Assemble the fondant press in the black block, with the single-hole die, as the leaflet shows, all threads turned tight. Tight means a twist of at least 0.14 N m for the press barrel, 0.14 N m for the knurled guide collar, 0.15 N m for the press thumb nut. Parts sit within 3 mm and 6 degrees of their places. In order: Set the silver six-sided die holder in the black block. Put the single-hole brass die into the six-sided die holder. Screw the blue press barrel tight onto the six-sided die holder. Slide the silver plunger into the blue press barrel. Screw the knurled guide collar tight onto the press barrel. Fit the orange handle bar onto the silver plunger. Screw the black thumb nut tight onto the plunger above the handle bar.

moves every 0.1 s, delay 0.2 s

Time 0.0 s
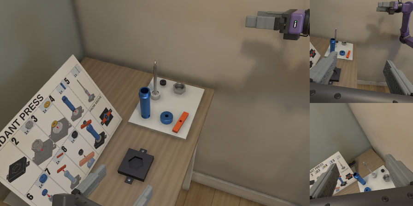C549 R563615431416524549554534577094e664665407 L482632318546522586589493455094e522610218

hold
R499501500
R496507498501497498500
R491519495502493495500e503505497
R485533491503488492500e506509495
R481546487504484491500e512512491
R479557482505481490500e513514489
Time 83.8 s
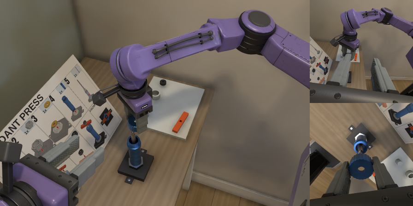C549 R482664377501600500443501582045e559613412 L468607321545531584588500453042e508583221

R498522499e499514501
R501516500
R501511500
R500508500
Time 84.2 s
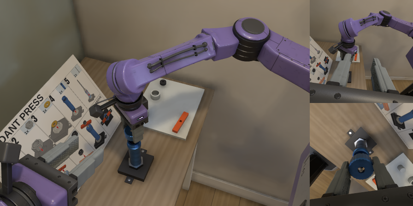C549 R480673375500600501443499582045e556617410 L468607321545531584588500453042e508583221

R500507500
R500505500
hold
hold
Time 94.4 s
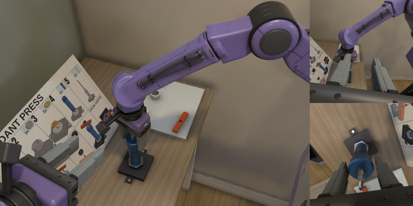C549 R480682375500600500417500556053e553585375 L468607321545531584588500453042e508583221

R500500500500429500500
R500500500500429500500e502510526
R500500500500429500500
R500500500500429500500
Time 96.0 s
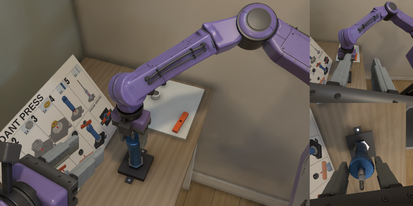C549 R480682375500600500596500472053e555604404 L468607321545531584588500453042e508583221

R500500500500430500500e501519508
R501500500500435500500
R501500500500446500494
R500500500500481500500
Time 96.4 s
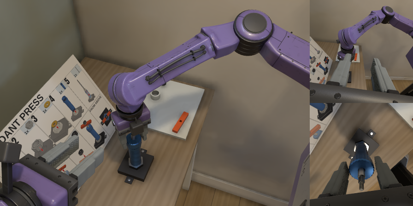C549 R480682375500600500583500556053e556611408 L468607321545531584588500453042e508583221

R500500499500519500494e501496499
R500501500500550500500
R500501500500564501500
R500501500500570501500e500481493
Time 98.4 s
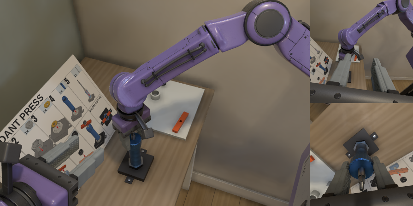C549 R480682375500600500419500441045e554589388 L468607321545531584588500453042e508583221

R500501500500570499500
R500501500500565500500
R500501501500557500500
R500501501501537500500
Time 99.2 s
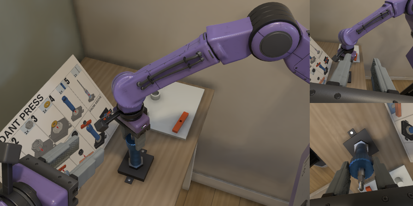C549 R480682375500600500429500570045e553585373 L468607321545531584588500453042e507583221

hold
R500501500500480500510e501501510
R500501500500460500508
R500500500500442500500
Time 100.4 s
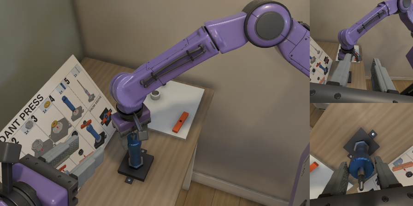C549 R480682375500600500424500436053e554589388 L468607321545531584588500453042e508583221

R500500500500428500500
R501500500500427500500
R500500500500427500500
R500500500500427500500e502520517
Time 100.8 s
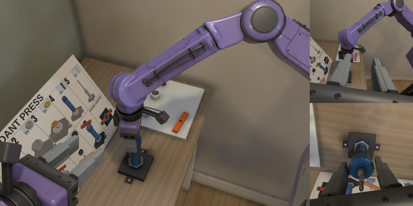C549 R480682375500600500502500400053e555595397 L468607321545531584588500453042e507583221

R500500500500428500500
R500500500500427500500
R500500501500427500500e501520513
R501500500500427500500
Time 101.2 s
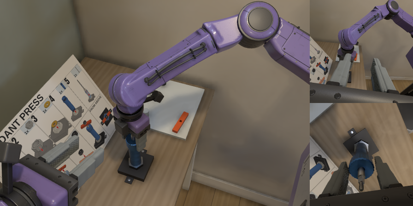C549 R480682375500600500580500439053e555602403 L468607321545531584588500453042e508583221

R501500500500428500500
R501500500500433500500e500519508
R500501500500445500494
R500500500500480500500
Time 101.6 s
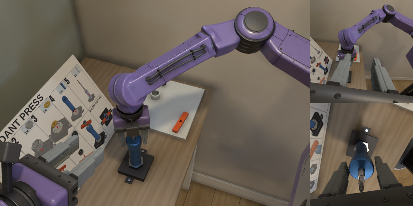C549 R480682375500600500597500524053e556608407 L468607321545531584588500453042e507583221

R500500500500517500494
R500500500500547500500e499488495
R500500500500561500500
R500500500500567500500e499484492
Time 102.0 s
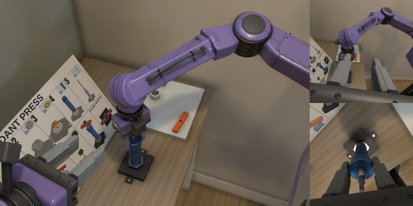C549 R480682375500600500582500557045e556611408 L468607321545531584588500453042e508583221

R500500500500568500494
R500500500500568500500e499483490
R500500500501568500500
R500500500501568500500
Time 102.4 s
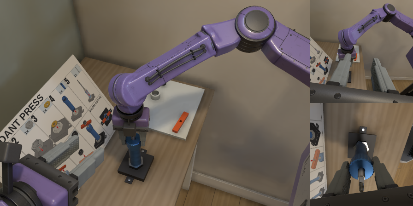C549 R480682375500600500598500483045e555605405 L468607321545531584588500453042e507583221

R500500500501568500500e499483486
R500500500500567500500
R500500501500567500500
R500500501500568500500
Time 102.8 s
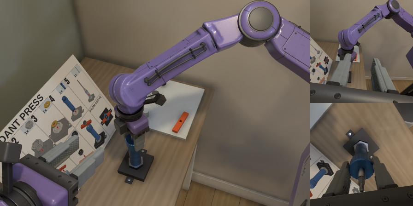C549 R480683375500600500553500415045e555599400 L468607321545531584588500453042e507583221

R500500500501568500500e498485480
R500500500501568500500
R500500501501567500500
R500500501500568500500
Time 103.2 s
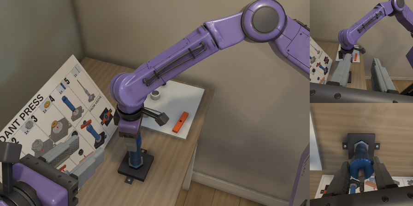C549 R480683375500600500473499404045e554593394 L468607321545531584588500453042e507583221

R500500501500569500500e496490477
R500499500500569500500
R500499500500568500504
R500499500500562500500
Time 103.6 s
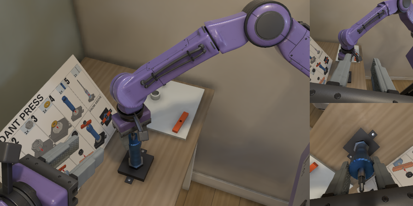C549 R480683375500600500411500454046e554589386 L468607321545531584588500453042e508583221

R500499500500555500500e498496482
R500500500500545500500
R500500500500537500500
R500500501500527500500
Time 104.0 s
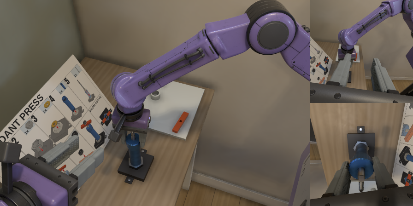C549 R480683375500600500404500527045e553586378 L468607321545531584588500453042e508583221

R500500501500519500500
R500500500500511500500
R500500500
hold
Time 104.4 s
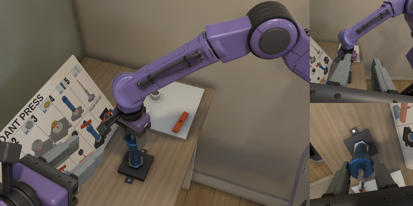C549 R480683375500600500420500560045e553586375 L468607321545531584588500453042e508583221

hold
R500500500500502500515
hold
hold
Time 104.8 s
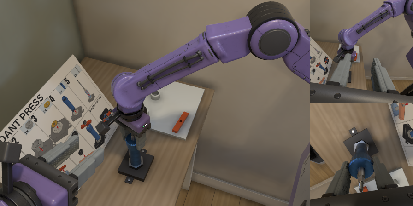C549 R480683375500600500422500563045e553586375 L468607321545531584588500453042e508583221

R500500500
hold
hold
R500487500500482500500
R500474500500464500500
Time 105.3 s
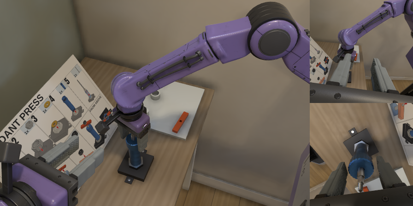C549 R480683375500600500423500564060e553586375 L468607321545531584588500453042e508583221

R500463500500449500500e513487519
R501462502500445500494e513490523
R501466510498446500500
R501476520496449500500
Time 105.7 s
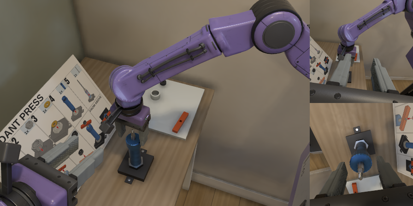C549 R480676375500600500406500535060e555583378 L468607321545531584588500453042e508583221

R505494532492449498494
R510511541488447495500
R517522543487444492494
R521525540488443490500e495541535
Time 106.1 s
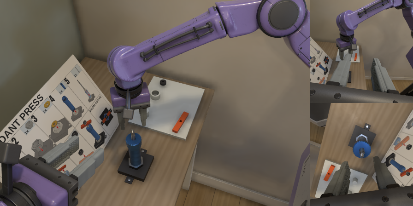C549 R480666381501600496404500470048e559583389 L468607321545531584588500453042e508583221

R524524533490444488496
R526522528493445487500
R528521525495446486500
R529521524498447486500
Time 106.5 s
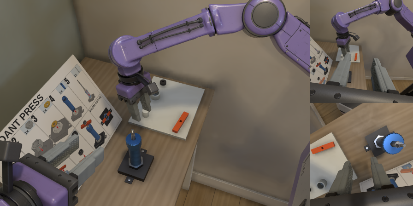C549 R487674395519597488445500416038e557596402 L468607321545531584588500453042e508583221

R530521523500448486500e499512505
R530520521502449487500e502507508
R530520519504451487500e506502509
R531520518505453488500e509498511
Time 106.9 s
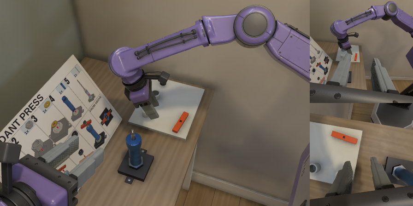C549 R497682404539592504508501400038e555603404 L468607321545531584588500453042e508583221

R532522516507454489500e512496513
R533523514508456491500e514496516
R529523511507463493500e513499515
R523520509506472495500
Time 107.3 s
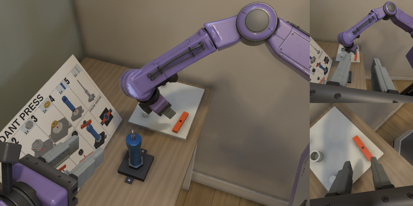C549 R508689411541585533562500422038e558604408 L468607321545531584588500453042e508583221

R514514505504484497500
R506507502502493499500
hold
R500500500
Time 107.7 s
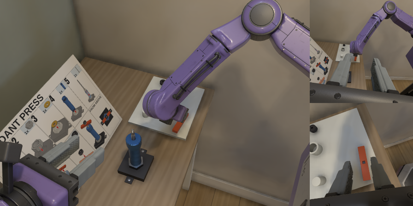C549 R517697414530579554587500451038e562603412 L468607321545531584588500453042e507583221

hold
R501501501
R502510503
R503521505
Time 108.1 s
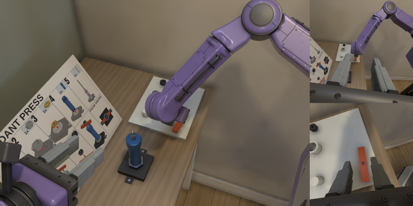C549 R517697415529579554588500452038e562603413 L468607321545531584588500453042e508583221

R504528508
R505529508e498520505
R504526508
R504521506
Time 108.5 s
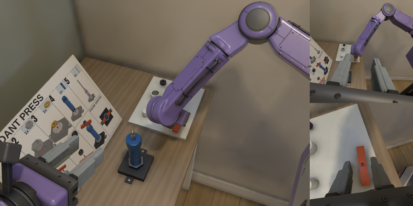C549 R518704417529579554588500452038e561607413 L468607321545531584588500453042e508583221

R502512504
hold
R500501500
hold
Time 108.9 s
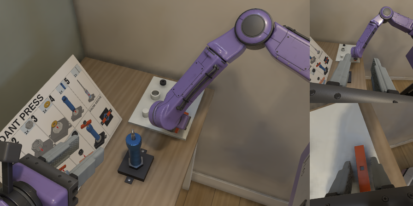C549 R519711419530579554588500452038e561612414 L468607321545531584588500453042e508583221

R500500500500500500492
hold
hold
R500500500500500500492
hold
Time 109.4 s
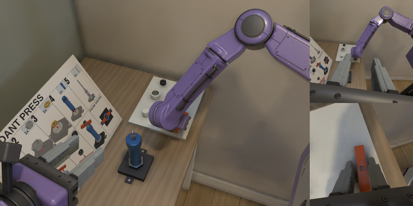C549 R519711419529579554588500452030e560612414 L468607321545531584588500453042e508583221

R500500500500500500492
hold
R500500500500500500492
hold
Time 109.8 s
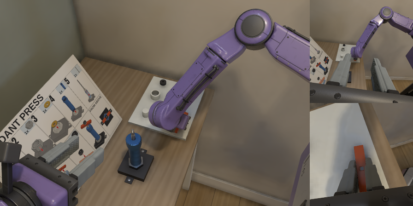C549 R519711419529579554588500452019e560612414 L468607321545531584588500453042e508583221

R500500500500500500492
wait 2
R501487496
R500475490
R499463476500499500500e503474494
R497460462500498500500e497473486
R494458451500498500500e493472479
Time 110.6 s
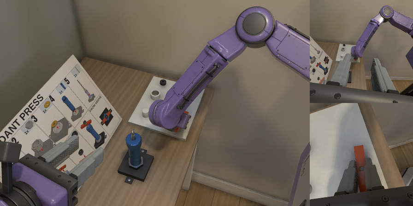C549 R519707417529579554588500452019e561609414 L468607321545531584588500453042e508583221

R490458448500498500500e489474473
R486459448500497499500
R483460449500496499500
R479460451500496499500
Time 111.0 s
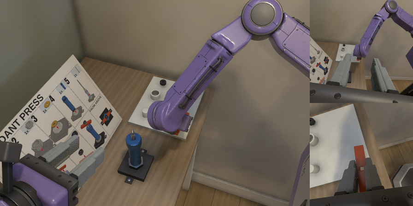C549 R517693402527579555589501455019e560600408 L468607321545531584588500452042e507583221

R475460452500497500500e489484464
R471459455500497500500e488489463
R467460458500497500500e488493462
R462462462500497500500e487498460
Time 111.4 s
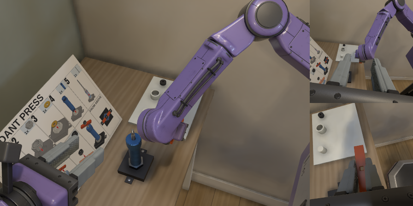C549 R510679385525579556591500459019e555592395 L468607321545531584588500453042e507583221

R459466467500497500500
R462475477
R468485487500498501500
R481494496
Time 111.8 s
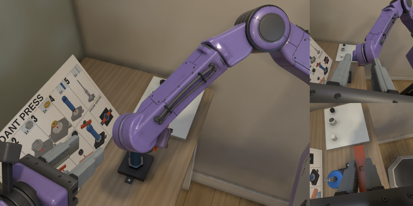C549 R498665370524579557592500462019e551591381 L468607321545531584588500453042e508583221

hold
hold
R500500501
R500500500
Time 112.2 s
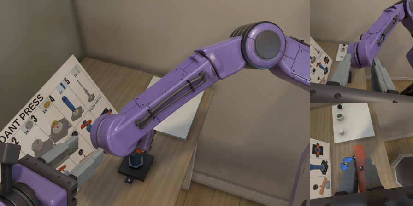C549 R489661367522579557593500463019e548594374 L468607321545531584588500453042e508583221

hold
hold
hold
R491501511
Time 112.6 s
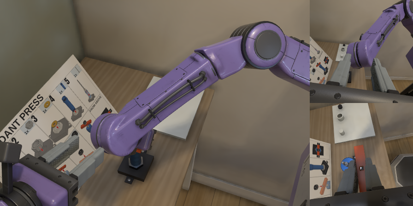C549 R489661367522579557593501463019e548594374 L468607321545531584588500453042e508583221

R482503521
R477504527
R478505525500500500500
R486505517
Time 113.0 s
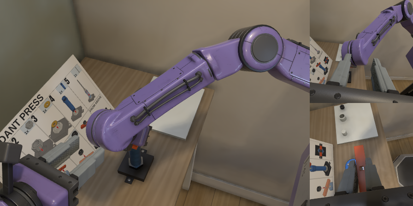C549 R485661371523579557593500463019e547596374 L468607321545531584588500453042e508583221

R493506508
R499507502
R500507500500500500500e498507503
hold
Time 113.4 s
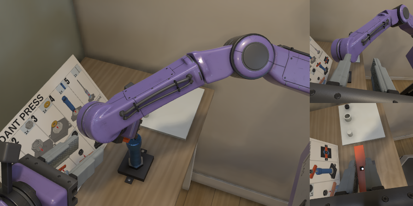C549 R481664377523579557593500463019e545601374 L468607321545531584588500453042e508583221

R500503500
hold
hold
hold
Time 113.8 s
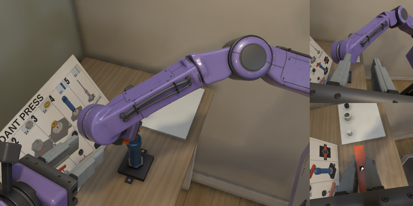C549 R480665377523579557593500463019e544603375 L468607321545531584588500453042e508583221

R500503500
R500507500
R500509500
R500509500
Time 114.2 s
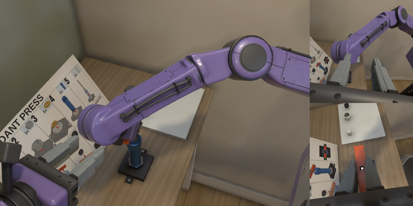C549 R481666377523579557593500463019e544603375 L468607321545531584588500453042e508583221

R501506500
hold
hold
hold
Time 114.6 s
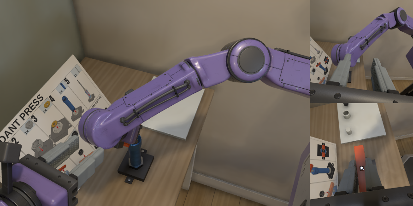C549 R481669376523579557593500463019e544605375 L468607321545531584588500453042e508583221

R499503500500495500500
R499505500500492500500
R500505500500492500500
R500503500500496500519
hold
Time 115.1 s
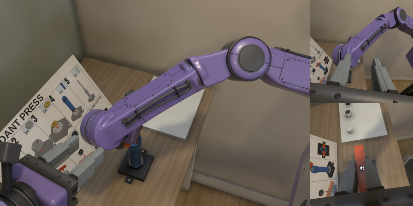C549 R480670377520579558594500467019e544604376 L468607321545531584588500453042e508583221

R500500500
hold
hold
hold
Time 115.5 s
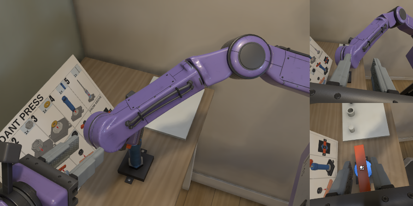C549 R480670376518579559596500471038e544604377 L468607321545531584588500453042e508583221

R500488497
R499477497500501500504 L501502501
R503473508498509501500 L502513507501499500500
R510479526496518502500 L504528514502498499500
R516491544494530503500e507496526 L505543524503497498500
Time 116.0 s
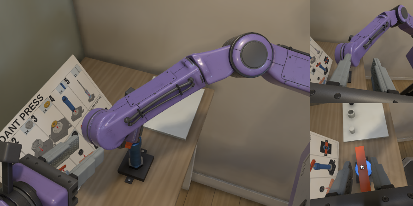C549 R480666376519579559595500470038e545602376 L468608321545531584588500453042e507583221

R518500554493538504500e508503532 L505553531504496498500
R518508555492543506500e507508534 L506558534505495497500
R518511552493546507500e508509533 L506560533505494497500
R517512548494548508500 L507559532506493497500
